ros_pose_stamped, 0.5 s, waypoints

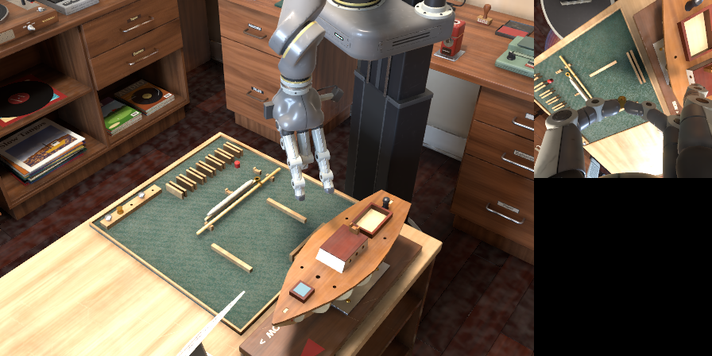R 416 331 1054, 1 0 -100, 14 99 0, 5, tips 0 -17 158, 30 110 169, 0 12 160, -30 106 171. Base. Camera 888 1158 1806, -34 -69 -64, -89 46 -2
pose: {position: {x: 0.4155, y: 0.3312, z: 1.0545}, orientation: {x: 0.068, y: 0.998, z: -0.002, w: 0.004}}
gripper: {position: 0.0053}
thumb: {thumb_x: 0.0000, thumb_y: -0.0167, thumb_z: 0.1579}
index: {index_x: 0.0303, index_y: 0.1100, index_z: 0.1689}
middle: {middle_x: 0.0000, middle_y: 0.0119, middle_z: 0.1599}
ring: {ring_x: -0.0303, ring_y: 0.1058, ring_z: 0.1709}
base: {forward: 0.0000, left: 0.0000, turn_left: 0.000}

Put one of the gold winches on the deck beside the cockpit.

pose: {position: {x: 0.3367, y: 0.5156, z: 1.0248}, orientation: {x: 0.194, y: 0.981, z: -0.001, w: 0.000}}
gripper: {position: 0.0000}
thumb: {thumb_x: 0.0000, thumb_y: -0.0145, thumb_z: 0.1567}
index: {index_x: 0.0303, index_y: 0.1146, index_z: 0.1652}
middle: {middle_x: 0.0000, middle_y: 0.0084, middle_z: 0.1586}
ring: {ring_x: -0.0303, ring_y: 0.1058, ring_z: 0.1710}
